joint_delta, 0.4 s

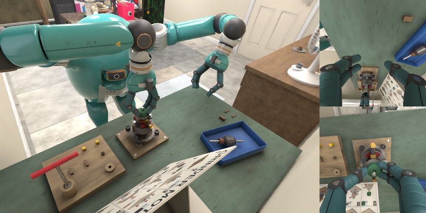R joints 142 56 -83 101 114 -91 -19, 475 -57 143, 0 1 -100, -8 100 1, 19, tips 0 -18 144, 12 18 146, -12 18 146. L joints 111 96 -59 114 -58 79 54, 467 223 131, 5 -42 -91, 99 12 0, 49, tips 0 34 146, 12 -33 147, -12 -33 147. Torso joints 314. Base. Camera 854 -263 526, -62 45 -65, 54 84 7

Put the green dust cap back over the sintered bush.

R500500499499499498499505t500497500i500503500m500503500 L501499500500500501501501t500500500i500499500m500500500 B500500500
